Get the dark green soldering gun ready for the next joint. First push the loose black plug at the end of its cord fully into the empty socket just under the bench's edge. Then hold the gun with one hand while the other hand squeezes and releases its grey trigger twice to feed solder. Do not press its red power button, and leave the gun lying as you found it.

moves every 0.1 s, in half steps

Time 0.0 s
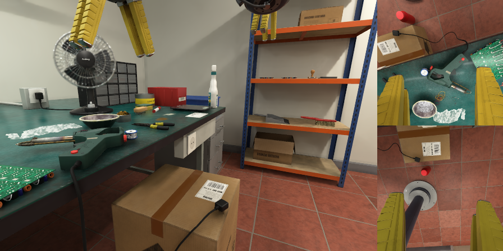C513 R566462431500600500556500583110e651408443 L466486349500600500444500417110e546444377

L500500500500500500460
L499504498498502501460
L499508496496504505460
L499518491494506512500
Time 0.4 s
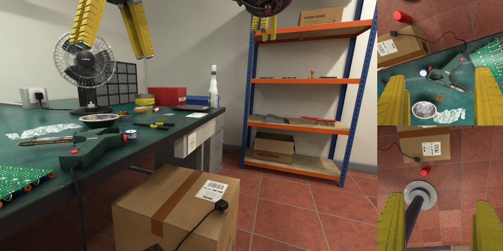C513 R566462431500600500556500583110e651408443 L466488349497600498442497418103e547446376

L498528484490510517460
L497538480487514522464
L495544476485516526500
L496548474483518527500
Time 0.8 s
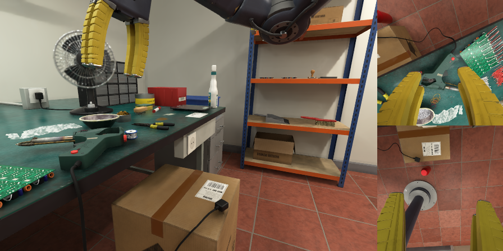C513 R566462431500600500556500583110e651408443 L465496344480597489436479426062e555462372

L497550472482518526500
L500552470482520526500
L502554469482520526500e555614420
L505556469481522524500e548626390
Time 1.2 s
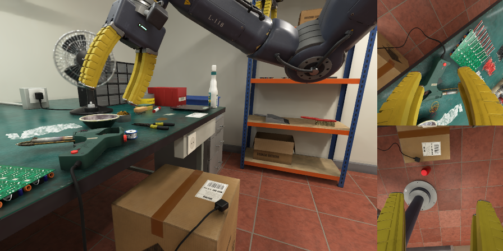C513 R566462431500600500556500583110e651408443 L465507338460590480432457440062e566485359

L506560468479524523500e544628366
L514562468483526520500e541616349
L519566469483526517500e537602337
L529570472483530515500e542580348
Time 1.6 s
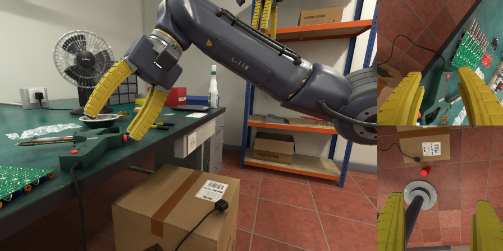C513 R566462431500600500556500583110e651408443 L469521331444580477430440461062e575509329

L538574477484532509500e555556373
L545572487488534504500
L550568498493534500500
L555564511495536496500e545520410
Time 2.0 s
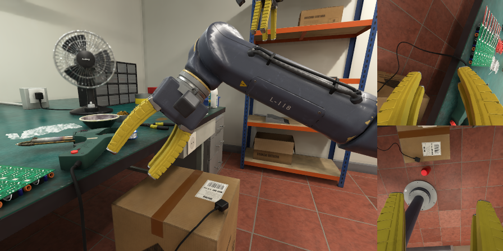C513 R566462431500600500556500583110e651408443 L479536330437577485425436485062e588518305

L559560523496536491500e523518406
L556556533499536486500e513512426
L554552540503534483500e510506453
L549546543504532482500
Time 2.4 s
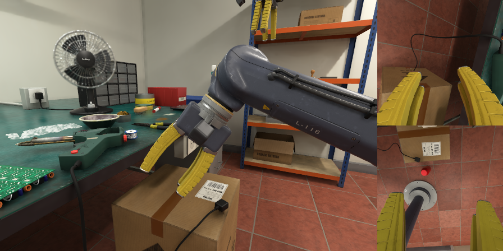C513 R566462431500600500556500583110e651408443 L491547337443582500418443506062e593521290

L544544547505532479500
L543542548506532478500
L542540551506532478500
L541542552506530478500e487500502
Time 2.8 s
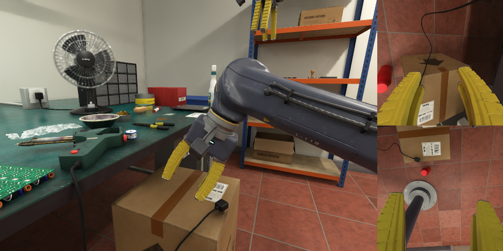C513 R566462431500600500556500583110e651408443 L501557348458590515413456524062e592521287

L537542554508530477500e485500511
L537542557508530477500e477500512
L535542558507530475500
L535544561507528475500
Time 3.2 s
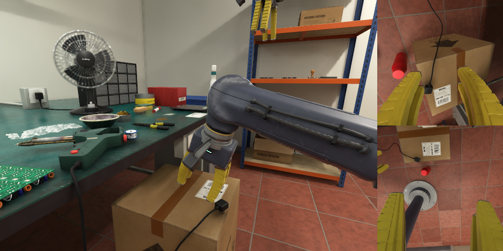C513 R566462431500600500556500583110e651408443 L508566360479594526414470541062e587521289

L536546563506528474500
L536548563504528475500e470494547
L534550567501528474500e485486578
L536552573501526474500e485480595
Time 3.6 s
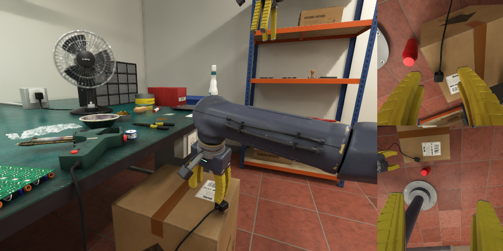C513 R566462431500600500556500583110e651408443 L516577374503595530420485558062e582520300

L536552576500526473500e476474597
L531552569499524476500e467470591
L529546563499520478500e466466589
L523536548498516484500e472468573
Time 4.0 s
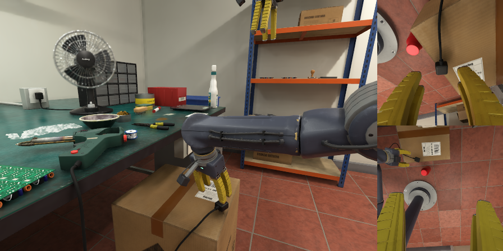C513 R566462431500600500556500583110e651408443 L523588389525593527429499571062e575513320

L515524534499510488500e478476551
L509512518e487486527
L503504508499502498500
hold
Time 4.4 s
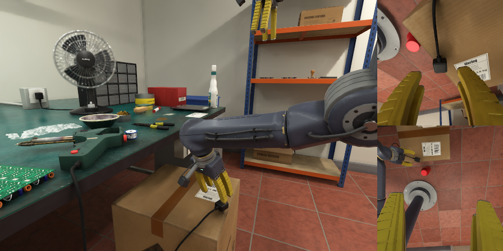C513 R566462431500600500556500583110e651408443 L524590392530592525432502573062e572510327

hold
hold
L504506502501500502500
L509516506
L515528511
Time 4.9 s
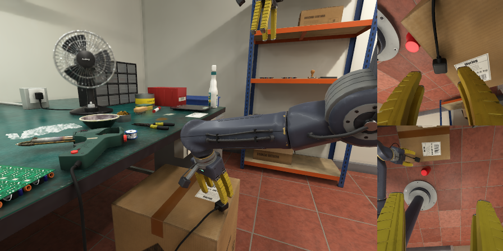C513 R566462431500600500556500583110e651408443 L525592393530592526432501573062e572510327

L518536514
L518540514501502502500
L515538511
L511534509e497486522
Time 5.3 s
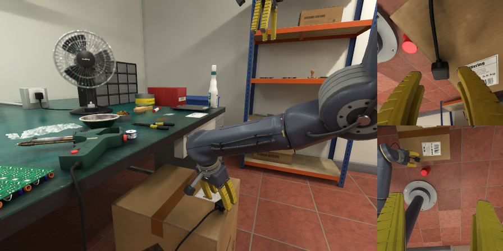C513 R566462431500600500556500583110e651408443 L529600396530592526433501574062e571508331

L509528509e494486522
L509520509
L504514502
L503506500
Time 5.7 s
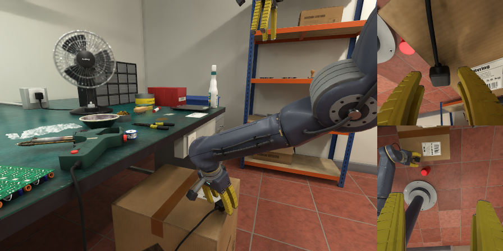C513 R566462431500600500556500583110e651408443 L531605397530592526433501574062e569506334

L500502500
hold
L500500500500500500460
L500500500500500500460
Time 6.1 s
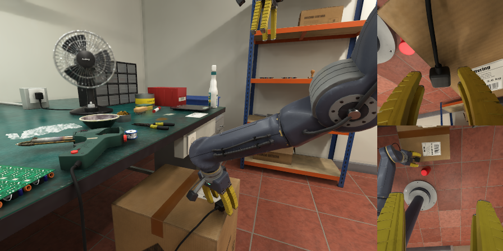C513 R566462431500600500556500583110e651408443 L531605397529592526433500574062e569506334

L500500500500500500460
hold
L500500500500500500460
L500500500500500500460
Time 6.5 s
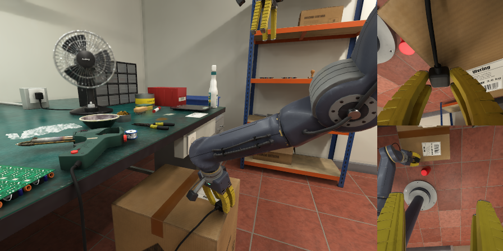C513 R566462431500600500556500583110e651408443 L531605397529592526433500574034e569506334

hold
hold
hold
hold
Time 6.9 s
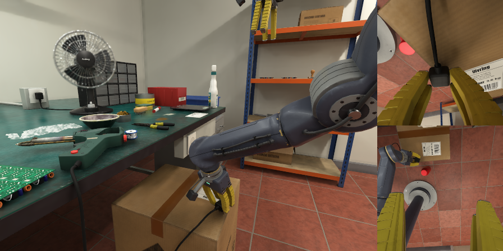C513 R566462431500600500556500583110e651408443 L531604397529592526433501574032e569506334

hold
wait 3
Le491506487
Le486510478
Le485510476
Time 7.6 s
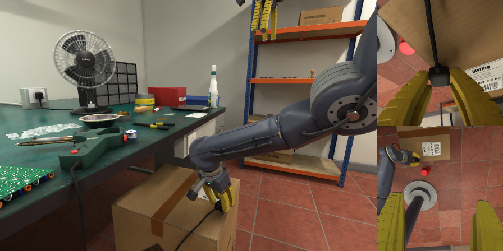C513 R566462431500600500556500583110e651408443 L531604397529592526433500574032e568507332

Le486508478
hold
L499498498500502503500
L498490497499506508500
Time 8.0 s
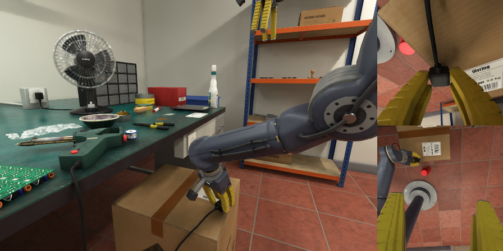C513 R566462431500600500556500583110e651408443 L530604397529592526433500574032e567508329

L494476499497510520500
L493466500496514528500
L491460504495516531500
L488460504495518531500e533512481
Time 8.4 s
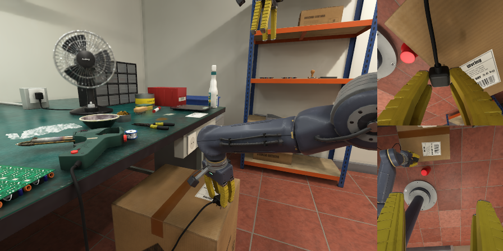C513 R566462431500600500556500583110e651408443 L529598397514597521441491580032e576511326

L488460507495518531500e518512474
L489460508494518532500e507512472
L488460514494518532500e509508481
L489462518495518531500e511504492
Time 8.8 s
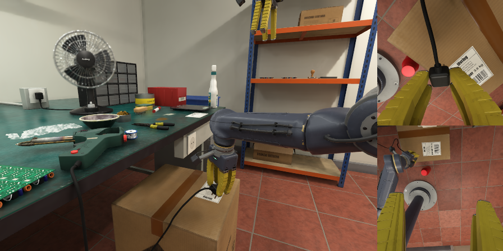C513 R566462431500600500556500583110e651408443 L526589399493598517456482588032e579513321

L489464523495518531500e504504492
L489466523495518534500e500502493
L489468525495518534500e496502495
L490468530495518531500e496500501
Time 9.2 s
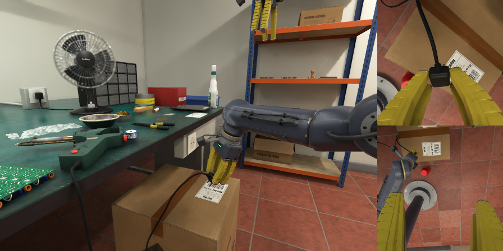C513 R566462431500600500556500583110e651408443 L524581404472595515473477594032e580514319

L489470533495518531500
L490472534496518532500
L493476535495518534500
L492478536495516534500
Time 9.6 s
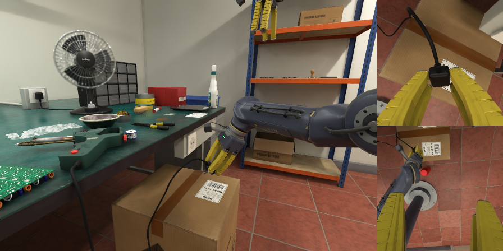C513 R566462431500600500556500583110e651408443 L522576411453587517492477597032e580513322

L494478539496518532500
L498478541495518531500e484494512
L498480541495518531500e469492512
L497482540496518532500e476490515
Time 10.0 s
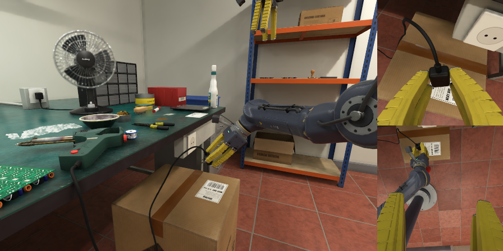C513 R566462431500600500556500583110e651408443 L521571420436574521509481598032e577511325

L498484541496518532500
L501484542494518532500
L501484542494520532500
L502486540495520531500
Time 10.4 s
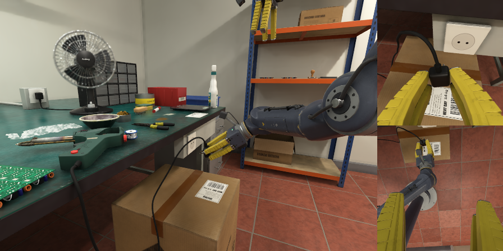C513 R566462431500600500556500583110e651408443 L521568429424558528526489596032e576508330

L502488540495518531500
L504488539496516528500
L504490529497512522500
L503494518498508514500
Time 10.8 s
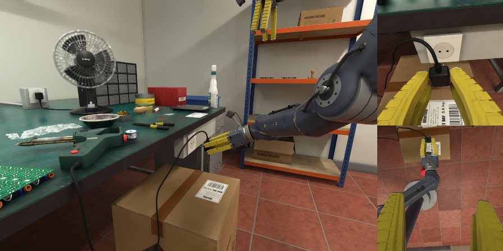C513 R566462431500600500556500583110e651408443 L521565437417543535538499592032e575504337

hold
hold
hold
L494502505
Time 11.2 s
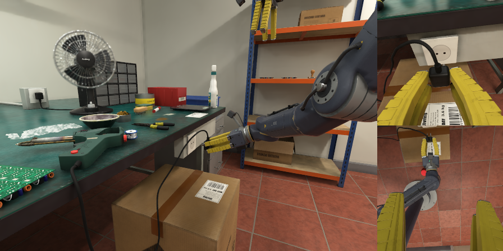C513 R566462431500600500556500583110e651408443 L521565438416541537540500592032e575504338

L484502512
L474502519498502501500
L468502521
L470502517
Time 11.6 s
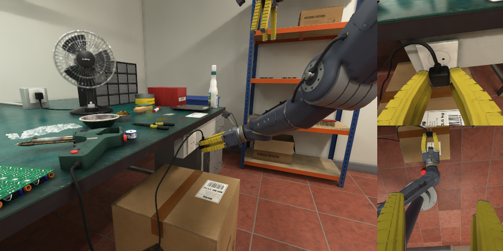C513 R566462431500600500556500583110e651408443 L516566442416540537541501591032e572499344

L477500512
L480500510
L479500508
L479500508
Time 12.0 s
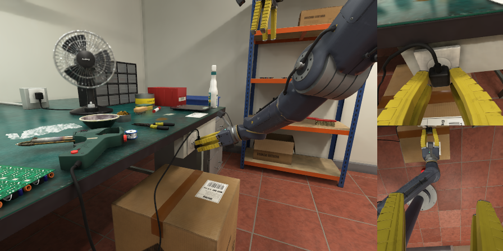C513 R566462431500600500556500583110e651408443 L511566444416540537541500591032e570495350

L477500509500502497500
L472500513499504496500
L466498515499506496500
L469498512499506496500
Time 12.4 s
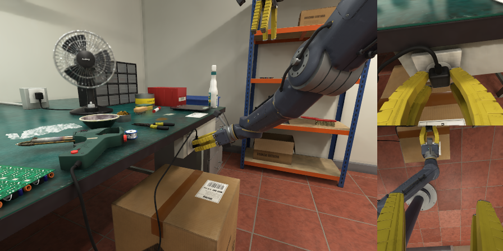C513 R566462431500600500556500583110e651408443 L509566445418543539542499591034e568493351

L466498515500506497500
L468496514
L473494510
L485492506500500503500
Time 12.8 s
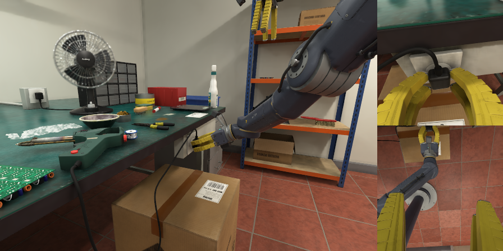C513 R566462431500600500556500583110e651408443 L508566445419544540544498590036e567493351

L494492502499496506500
L497494500499496506500
L500496500498498504500
hold
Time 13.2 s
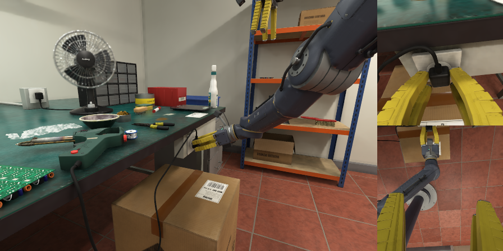C513 R566462431500600500556500583110e651408443 L509566445417542537541500591033e569492352

L497498500
hold
hold
L497500502500500503515
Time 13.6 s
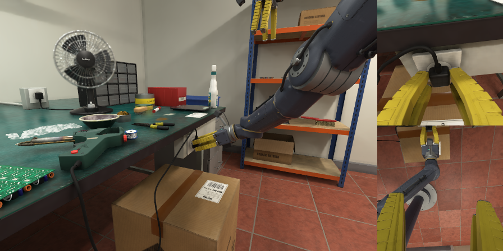C513 R566462431500600500556500583110e651408443 L509566444417542537541500591032e569493352

hold
hold
hold
hold
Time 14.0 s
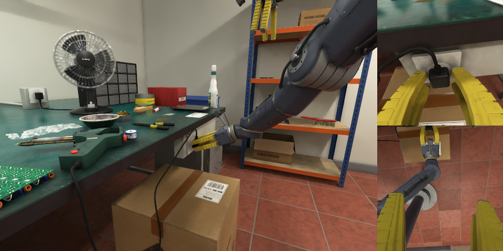C513 R566462431500600500556500583110e651408443 L509565445416541537541500591045e569490354

hold
L502500499
L508498497
L514494492
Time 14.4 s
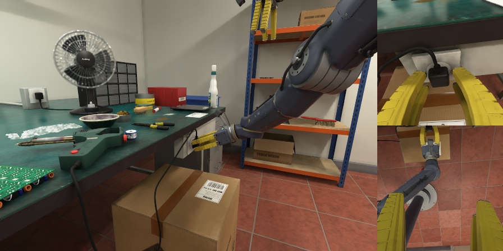C513 R566462431500600500556500583110e651408443 L510565444417541537541500591045e569492353

L523490488
L529488486502502499463
L525496489e502532459
L512504493502504499500
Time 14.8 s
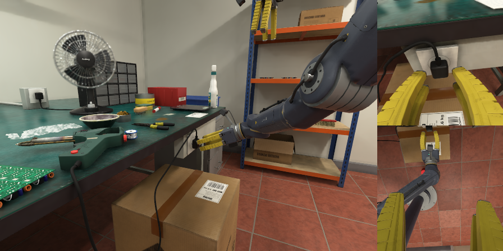C513 R566462431500600500556500583110e651408443 L515564442417541538542499591042e571500343

L504508499502506499500
L503514498502506496500
L503514498502506496500
L504512499502506496500
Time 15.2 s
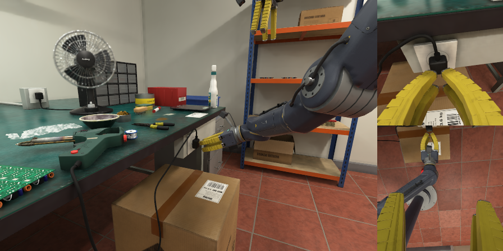C513 R566462431500600500556500583110e651408443 L516566441420543542546497589007e570502340

L503512500
L498512501502504499500
L492508503502504499500
L485506506
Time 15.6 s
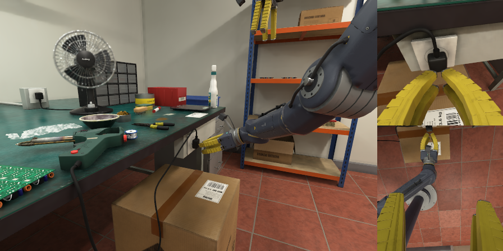C513 R566462431500600500556500583110e651408443 L515568442422543545548496588007e569502339

L478504511
L477504512
L475506511
L471508514
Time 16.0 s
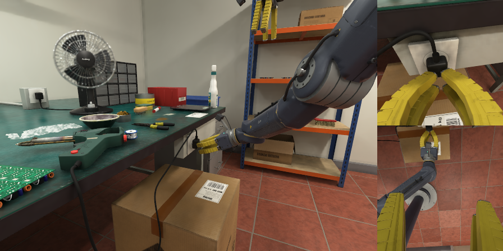C513 R566462431500600500556500583110e651408443 L512569444421543545548496588006e568498344

L466508515500502497500
L463508514
L464506512
L470504510
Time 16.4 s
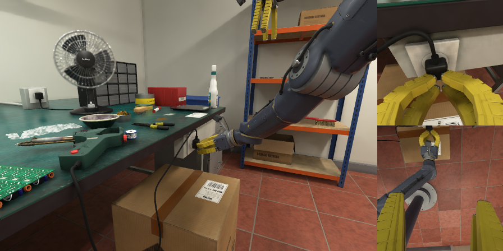C513 R566462431500600500556500583110e651408443 L511570445421542546548495587003e568494349

L481502504
L492500499498500497495
L510496490
L525496484498500497540
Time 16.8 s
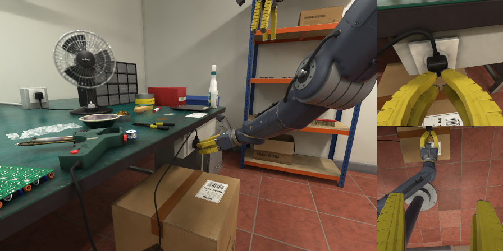C513 R566462431500600500556500583110e651408443 L513569443421542545548495588006e568499344

L527496486498502497540
L523496488499502498540
R500500500 L513498491500500500540
L505500496500500500540
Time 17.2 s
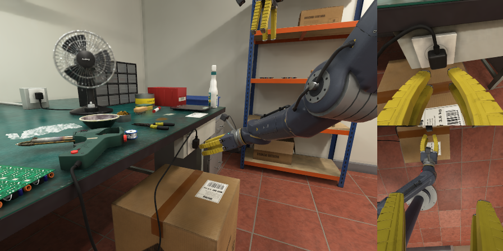C513 R566462431500600500556500583110e651408443 L517569441422543545548496587036e571504337

L501498502500500500528
hold
hold
hold
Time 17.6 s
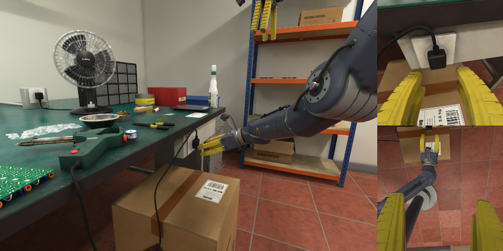C513 R566462431500600500556500583110e651408443 L517568441422543545548496587058e571504337

hold
L500500500500500500460
L500502500500500500460
L500502500500500500460
hold
L500498500500500500460
